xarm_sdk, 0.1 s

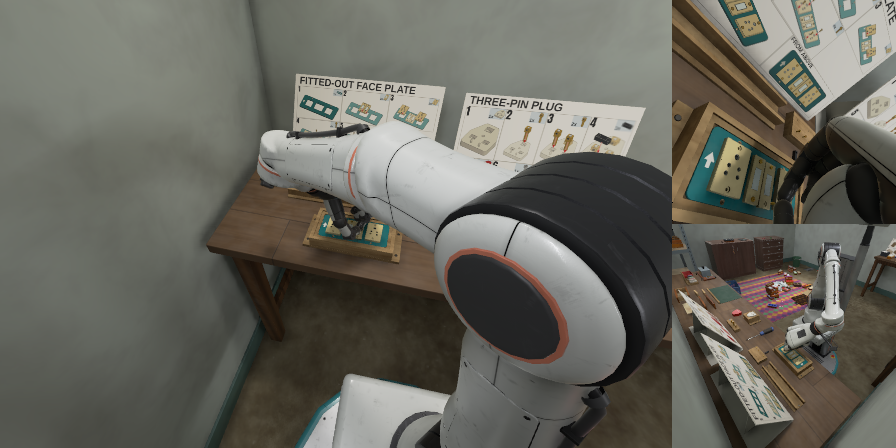R 470 200 61, -24 -38 -89, 91 -42 -6, 0, tips 24 56 155, 26 75 157, 9 62 100, -14 57 89, -31 56 80. Base. Camera 17 173 605, 65 13 -75, 20 -98 0
arm.set_servo_cartesian([469.9, 200.3, 61.4, -176.4, 26.6, 66.7])
arm.set_gripper_position(0)
arm.move_thumb(24.3, 55.8, 155.2)
arm.move_index(26.3, 75.4, 157.3)
arm.move_middle(9.3, 62.0, 100.5)
arm.move_ring(-14.1, 57.2, 88.8)
arm.move_little(-30.6, 56.3, 80.2)
base.move(0.0, 0.0, 0.0)

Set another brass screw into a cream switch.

arm.set_servo_cartesian([469.4, 201.2, 57.6, -176.3, 26.6, 66.7])
arm.move_thumb(24.0, 57.9, 154.2)
arm.move_index(26.5, 73.0, 156.0)
arm.move_middle(9.2, 61.9, 100.3)
arm.move_ring(-14.1, 57.7, 89.4)
arm.move_little(-30.2, 56.3, 79.9)
base.move(0.1, 0.0, 0.0)
